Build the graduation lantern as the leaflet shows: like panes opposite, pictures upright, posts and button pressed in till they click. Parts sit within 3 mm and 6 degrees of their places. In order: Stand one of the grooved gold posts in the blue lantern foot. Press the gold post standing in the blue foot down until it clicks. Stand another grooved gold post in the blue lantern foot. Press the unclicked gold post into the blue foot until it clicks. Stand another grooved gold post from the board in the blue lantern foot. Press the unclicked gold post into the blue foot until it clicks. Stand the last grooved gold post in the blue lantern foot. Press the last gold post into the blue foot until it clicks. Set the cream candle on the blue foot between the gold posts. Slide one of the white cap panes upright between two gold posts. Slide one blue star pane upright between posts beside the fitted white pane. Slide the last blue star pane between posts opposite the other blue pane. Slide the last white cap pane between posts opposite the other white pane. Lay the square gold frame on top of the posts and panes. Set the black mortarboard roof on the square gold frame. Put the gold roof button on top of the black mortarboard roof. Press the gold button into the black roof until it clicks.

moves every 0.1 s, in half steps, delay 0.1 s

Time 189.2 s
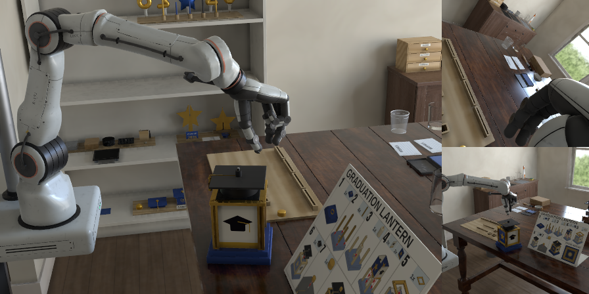C521 R525628595517599499576487564032t521540677i534593678m509593678r486557593l470556584e395553600

R534568549506530495500
R527580540507530497500
R521588532507530499500
R516588523505528506500
R511588517503524513500
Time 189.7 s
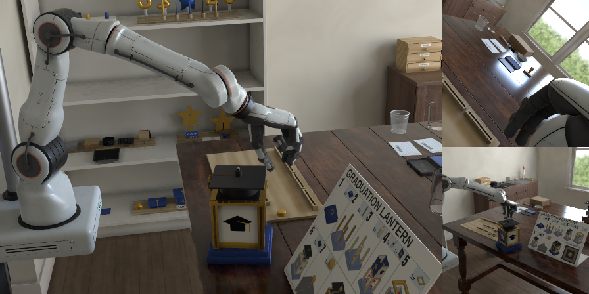C521 R533649605515599501590486540032t521540677i534593678m509593678r486557593l470556584e400554602

R509586511503520516500
R506576508501518514500
R503566503500514510500
R498554501499508506500
R497540500498504501500
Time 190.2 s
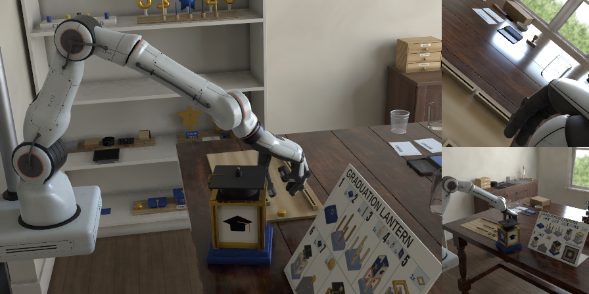C521 R534670607503600501596497526032t521540677i534593678m509593678r486557593l470556584e411559603

R497526500
R497514500
hold
hold
hold
R497506500
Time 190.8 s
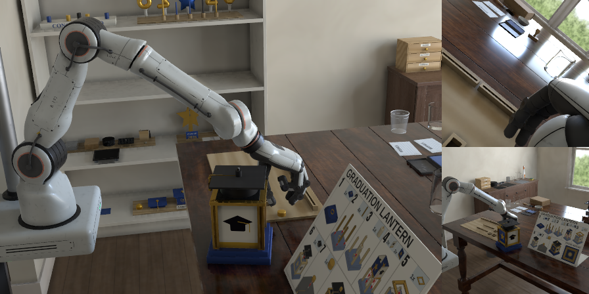C521 R534674607503600501597497526032t521540677i534593678m509593678r486557593l470556584e412560603

R497516500498502501500
R496528498
R496534498
R496528498
R497516500
